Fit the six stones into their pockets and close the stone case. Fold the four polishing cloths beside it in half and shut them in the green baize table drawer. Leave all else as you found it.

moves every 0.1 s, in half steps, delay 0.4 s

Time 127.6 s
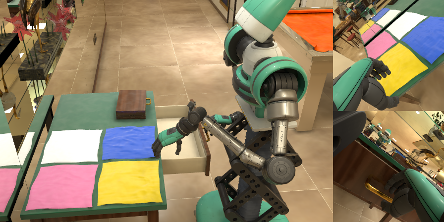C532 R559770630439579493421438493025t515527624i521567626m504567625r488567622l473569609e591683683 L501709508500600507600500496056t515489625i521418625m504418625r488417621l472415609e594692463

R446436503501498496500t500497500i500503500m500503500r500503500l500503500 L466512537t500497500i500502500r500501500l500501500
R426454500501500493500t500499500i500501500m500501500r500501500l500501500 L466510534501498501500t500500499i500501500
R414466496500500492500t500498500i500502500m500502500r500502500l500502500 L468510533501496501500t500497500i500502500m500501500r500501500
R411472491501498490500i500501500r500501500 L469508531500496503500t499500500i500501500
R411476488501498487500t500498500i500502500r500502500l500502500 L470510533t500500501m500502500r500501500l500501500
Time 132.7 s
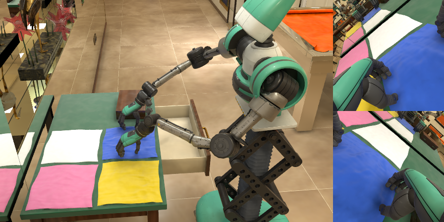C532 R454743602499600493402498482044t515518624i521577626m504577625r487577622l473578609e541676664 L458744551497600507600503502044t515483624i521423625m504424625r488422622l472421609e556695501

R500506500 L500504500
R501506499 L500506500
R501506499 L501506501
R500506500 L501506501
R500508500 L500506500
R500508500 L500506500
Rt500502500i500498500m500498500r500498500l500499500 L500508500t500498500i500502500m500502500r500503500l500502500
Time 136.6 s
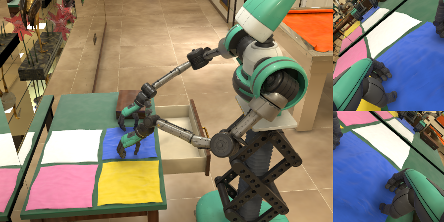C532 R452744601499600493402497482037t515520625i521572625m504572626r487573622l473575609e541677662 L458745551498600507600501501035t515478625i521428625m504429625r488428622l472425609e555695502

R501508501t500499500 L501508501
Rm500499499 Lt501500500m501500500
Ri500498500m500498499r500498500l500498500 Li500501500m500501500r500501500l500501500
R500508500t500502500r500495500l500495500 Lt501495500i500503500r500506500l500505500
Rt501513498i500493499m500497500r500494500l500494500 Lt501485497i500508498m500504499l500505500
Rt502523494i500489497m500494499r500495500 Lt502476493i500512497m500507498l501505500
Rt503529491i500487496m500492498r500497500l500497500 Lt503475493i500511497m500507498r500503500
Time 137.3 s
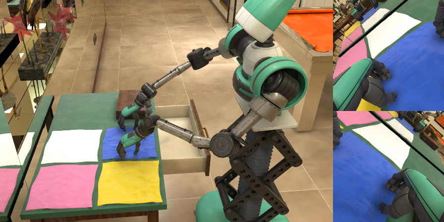C532 R453744601499600493402497482036t515521624i521571625m504571625r487572622l473574609e541677662 L458745551498600507600502501034t515478624i521429625m504428625r488428622l472426609e555695502

Rt502525491i499488496m500491497r500496500l500496500 Lt502483494i500508498m500508499r500503500l500503500
R501506501t501509497i499494499m500493499r500496500l500496500 Lt501495499r500504500l500504500
R504506501t498481507i500509503m500504502r500499500l500498500 L503506500t498517506i500492503m500497502r500501500l500501500
Rt498485507i501506503m500503502r500499500l500499500 Lt499510505i500497502m500499501r500502500l500502500
Rt498486505i501506502m500503502r500500499l499500500 Lt498513504i500496502m500498501r500499500l500499500
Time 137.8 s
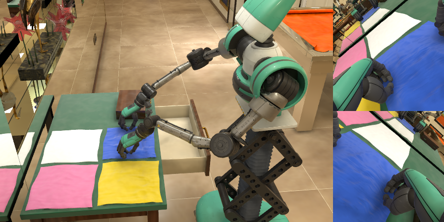C532 R452745601499600493402497482002t517545618i521558622m504566624r487565622l473568609e541677662 L458746551498600507600502501003t517455618i521442622m504433624r488435622l473432609e555696502

R500508500t499496502m500503502r500499500 L503508500t500499500m500500501r500502500l500502500
R500510500t500504499i500497499m500500501r500498500l500498500 Lt501490497i500504499m500503500
Rt501511497i500493498m500498500 Lt502483494i500508497m500505499
Rt502521492i499488496m500496499 Lt503476489i499513495m500508498
R501508501t503524489i499488496m500494498r500499500 Lt502481491i499511496m500509498r500501500l500501500
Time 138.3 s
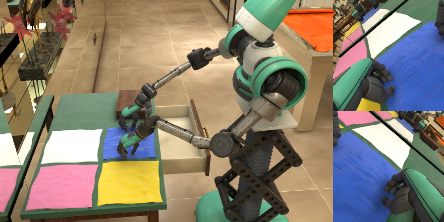C532 R452745601498600493402497482014t516535623i521564625m504564624r488563621l472565609e541677662 L458746551497600507600503501014t515465623i521438625m504433624r488437622l472435609e556696502

R500500500500500500500t502516492m500494499r500499500l500499500 L500500500500500500500t498516506i500497502m500497501r500499500l500500499
R500500500t502512494i500491497r500499500 Lt500507504i500501500m500499501r500501500l500501500
Ri500489496m500495499r500498500l500498500 Lt502493497i500508497m500503499r500502500l500502500
Rt503512494i499488496r500498500l500497500 L500500500t504475487i500514494m500507498
Ri499488496m500497499r500498500 Lt503478489
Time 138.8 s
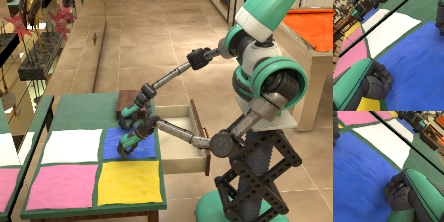C532 R452745601498600493402497482000t516551618i521558623m504561623r488560621l473563609e541677662 L457746551497600507600503501000t516451619i520442624m504437623r488440621l472437609e556696502

Rt499487506i500504502m500503503l500499500 Lt499511505i500496502m500497503r500501500l500501500
R500498500t500490506i500500502m500500503r500495500l500496500 L500498500t500510506i499499502m500499503r500505500l500505500
R500494500t500493504i500499501m500499502 L500494500t500507504i499501501m500501502
R500492500t500500501i500496500m500498501r500495500l500496500 L500492500t500499501i500504500m500503501r500505500l500505500
R500490500t500503501i500494500m500496501r500495500l500496500 L499490501t500496500i500505500m500504500r500505500l500505500
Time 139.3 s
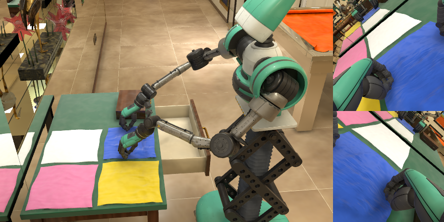C532 R452745601498600493402497482000t515549620i521558624m504557623r488558622l473559609e541677662 L457746551497600507600503501000t515451620i522443624m504441623r488441622l472439609e556696502

R500486500i500495500m500496500r500495500l500496500 L500486500i500504500m500505500r500505500l500505500
R500484500t500504500i500494500m500495500r500495500l500496500 L500484500t500497500i500505500m500505500r500505500l501505500
R500488500t500505500i500493499m500494500l500496500 Lt500496500i500506499m500505500r500504500
Rt501504498i500496498m500499499r500502500l500501500 L500496500t501490496i499507497m500502499r500498500l500498500
Rt500501499i500497499m500499499 Lt502481492i499511496m501504498l500497500
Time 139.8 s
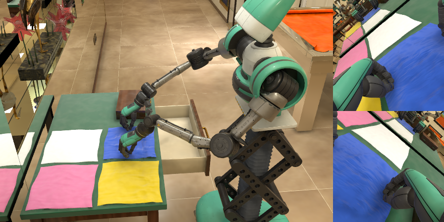C532 R452743601498600493402497482000t515543625i521554626m504554626r487550622l473553609e541677663 L457744551497600507600503501000t515456624i521445626m504445625r488449622l472447609e555695502

Lt501501499i500502499m500501500r500497500
Rt501505498i500499499m500499500 Lt504479490i499515494m501507497
Rt501505498 Lt502487494i499510496m500505498
Rt501500499i500505501m500504501r500505501l499504501 Lt501493497i499504499m500499500r499496501l499496501
R503502500t500481503i501521504m499521504r499518503l496516503 Lt500517503i500483503m499483503r499482503l497484503
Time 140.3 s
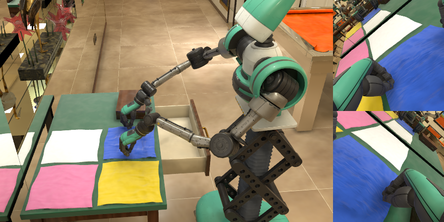C532 R452741601498600493402497482000t514541625i521550626m504551625r487550622l473552609e541676663 L457742551497600507600503501000t514454624i521447626m504448625r488449622l472448609e555695502

R506504500500500497500t501462501i503543502m499538502r499538502l497536500 L503504500500500497500t500543503i502461503m499464503r499461502l497464500
R508506500t501457498i500545499m500537499r500539499l499535497 L503506500t500550500i502459500m500455499r500461500l501461495
R508504500500500497500m501524498r501526498l503527493 L504506501i499474498r501474498l502475494
R508506500500500497500i498516496m501515497r501513498l503514494 L503504503499500499500i498485496r501488497l503489496
R508504500r501507498 Lt500506499m500496499r501493498l501494497
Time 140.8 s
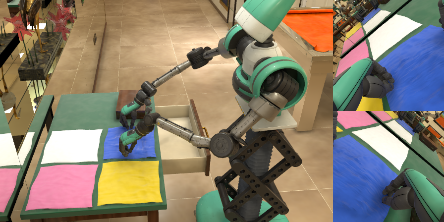C532 R452742601498600493402497482016t514530627i522560628m504564628r487563624l470564612e541676663 L457742551497600507600503501008t514462625i522439628m504439627r486437624l470436612e555695502

R506504500501500499500i500506498m500505499 L501502501t501502500m500499500
R503500500l500501500
Rr500501500 L501502499501500499500i500495498
hold
hold
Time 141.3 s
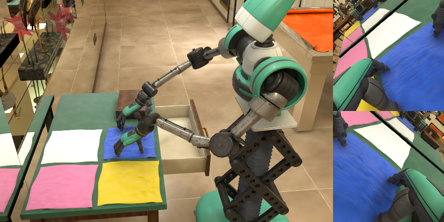C532 R455743601501600493402499482089t515493624i521595627m504600625r488600622l472600604e541676664 L458744552499600507600501501091t514507624i521403627m504400625r488400622l472401605e555695502

L500498500
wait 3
R501504499 L500502500
R501508499 L501508501499500501500
R501512499 L501512501
R500514500 L501514501
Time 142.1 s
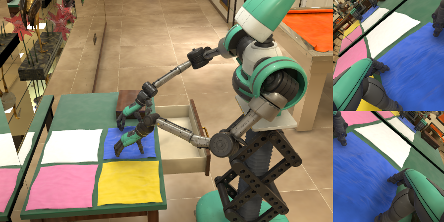C532 R455743601501600493402499482090t515493624i521595627m504600625r488601622l472600605e541676664 L458744551500600507600500501091t515507624i521403627m504400625r488400622l472400604e555695502

R501514501 L500512500l500498499
R501514501i500505498 L500514500t500497501i500494499m500501501r500502500l500502501
Ri500506497 Lt500492501i500497499m500503500r500504500l500504502
Rt500500501i500507497 L500512500t500488502i499500500m501504500
Ri501508496
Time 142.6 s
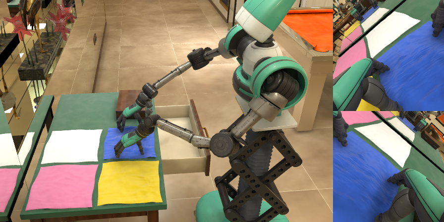C532 R455745601499600493402498482089t515493624i521595627m504600625r488601622l472600605e542677663 L458746552498600507600501501091t515507624i521403627m504400625r488400622l472399604e555695503

R501512501i501506496 L500510500t500490502r500502500l500501501
R501510501i500504499m500499501r500498500l500499500 Lt500493501i501500500
Rt500506501i500499502m500496501r500494500l500496502 Lm500503501
Rt500508501i500495502 L499508499
Rt500510501i500494502m500495500 Lt501494501i500498499
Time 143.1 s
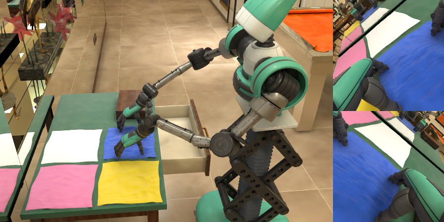C532 R455745601500600493402498482091t515494625i521601624m504600625r488601622l472600605e541677663 L459746552499600507600501501091t515506624i520401626m504400625r488404622l472403606e555695503

Lt501496501i500497499
Rt500506501i500499500 Lt500497501i500496499
Rt500503501i500501500m500496501 Lt500498501
Rt500502500 Li500496499
Ri500504499 Lt500497500
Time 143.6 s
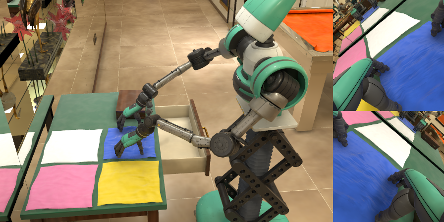C532 R455745601500600493402499482087t515497625i521599626m504600625r488595622l472596607e541677663 L458746552499600507600501501089t515506624i521403627m504401625r488405622l472405607e555696503

Rt500509501i500499500m500495500 Lt500490501i500503501m500503500
Rt500518502i500494501m500493500 Lt501480502i500508502m500506500
Rt500521502i500492502m500491501 Lt501473502i499512503m500508501
Rt500518502i500496501m500492501r500499500l500499500 L500510500t501477502i499508502
R497512503500500500500t501522500i499494501m500493500 Lt501477500i500507501m500506500r500501500l501500500
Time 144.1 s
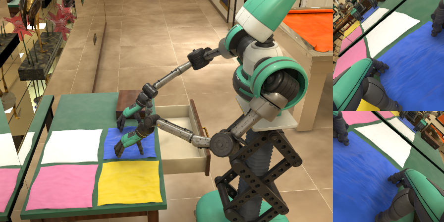C532 R455745601500600493402499482088t515496625i521599626m504599625r488595622l472596607e541677663 L458745552499600507600501501091t515506624i521398626m504401625r488405622l472405607e555695503

Rt501521500i499494501m500494500 Lt501482499i500504500
R497512503t502530498i500490501m500492500 L496510499t502472497i500508500m500507499r500501500
R496512501t502531496i500490500m500494500r500498500l500499501 Lt502473496i500508499m500506500r500503500l499501501
Rt502530495i500490499m500495499 Lt502476494i500508497m500508499r500505500l499504502
R496510501t502524494i500493498m500495499r500496500l500496502 L499510499500500500500i500512495m500513499r500510500l500509502
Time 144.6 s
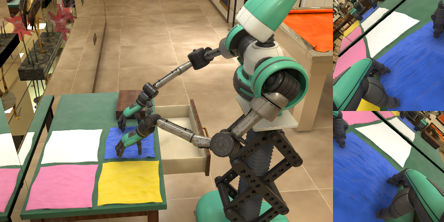C532 R455744601500600493402499482069t515506626i520589628m504591625r488594622l472595607e541677663 L459745552499600507600501501065t514491626i521413629m504410625r488406622l473405607e555695503

Rt501515493i500486495m500485498r500491500l500491502 Lt500499498i500509496m500509499l500507501
R503508503t500508497i500483496m500479499r500486500l500487502 Lt499515503i500500499m500499500r500502500l500501500
Rt499498501i500488497m500485500r500484500l500484500 Lt499529505i500486501m500491501r500495500l500495499
R503506503t499491504i500497500m500493501r500483500l500484500 L504506499t499531503i500484501m500489501r500493500l500493498
R503508503t499491503m500496500r500485500l500486500 Lt499527501m500489501l499493498
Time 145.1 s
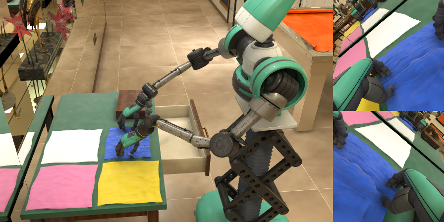C532 R454744601500600493402499482028t517538621i521579627m504582624r488591622l472592608e541677663 L458746552498600507600502501025t517462620i521424626m504420624r488414622l473414610e555696503

R503510503t499493502i500502501m500497500l500491500 Lt499525499m500495500
R504512501t499495501r500495500 Lt499522499m500499500
Rt499494501i500501500l500498500 Lt499519498
Rt499494502r500499500 Lt499515498l500499500
Rt499494502i500501500 Lt500504499r500502500l500501500
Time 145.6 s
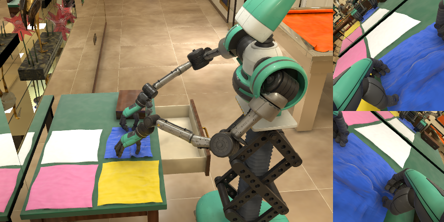C532 R454745601499600493402498482016t516536622i521567625m504567625r488566622l472568610e542677663 L458745552498600507600502501063t516487624i521410626m504409625r488409622l473409609e555696503

Rt499494502 L503508500t501485502i500504500m500504500r500505500l500504501
Rt499493502 L501510499t501471501i500509500m500507500
Lt502462499i500515500m500510500
Lt502467499i500510500r500502500l499498499
Rt499491502i500503501m500500501r499502500l500502500 L499510499t501474498i500507499m500508500r500506500l499502499
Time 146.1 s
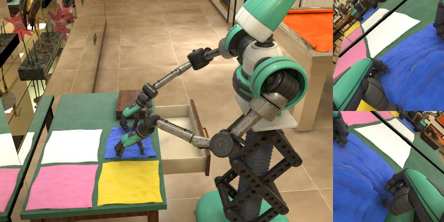C532 R454745601499600493402498482018t516535622i521569625m504566625r488563622l472565610e542677663 L458746552498600507600502501083t515506623i521410626m504408625r488410622l473410609e556696503

Rt499483502i500509501m500509501r499512501l499511502 L496510499t501484498i500504499m500508500r500511500l499507499
Rt499474502i500516500m500517501r500518501l499520501 L496508499t500490498m500508500r500511500l500509499
Rt499472502i500516500r500521500l500519499 Lt500497499i500502500m500508500r500510500l500508499
Rt500471501m500520500r500515499l502511498 Lt500501500i500502500m500507500r500507500l500506499
Rt500471500m500516500l501507498 L503508500t500503501i500501500
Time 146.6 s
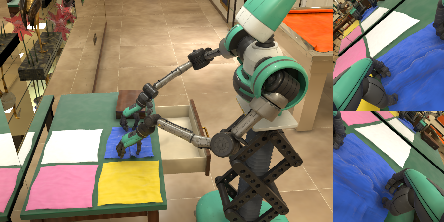C532 R454744601499600493402498482020t516534623i521571626m504567625r487564622l472566610e542677663 L459745552499600507600501501044t515480624i521425625m504418625r488417622l473417611e555696503

R507512504t499472499m500513499 L504510499t500503501r500503500l500502500
Rt499473498m500502500 Lt500503501l500502500
Rt499477497m500496500
Rt500493499i500501500m500499500r500499500l500499500 Lt499504500r500501500
Rt500524502i500494500m500494501 Lm500505500
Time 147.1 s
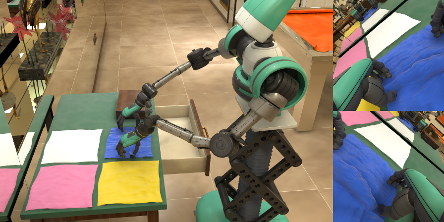C532 R454744601500600493402499482065t516511625i521588626m504593625r487589622l473590609e541677663 L458745552498600507600502501035t516475624i521428625m504423625r488430622l472428609e555696503

R504510501t502542499i500486499m500490500l500499500
Rt503546495i500482499m500487500 Lt500503501
Rt503540493i500486498m500487499r500497500l499500499 L503512500
R496510501t502528493i500488498m500486499r500491500l499495499 Lt500503501i500498501m500504500r500499500l500499501
Rt500504500m500486500r500487500l499491499 Lt500507501i501493501m500498500r499491500l500492502
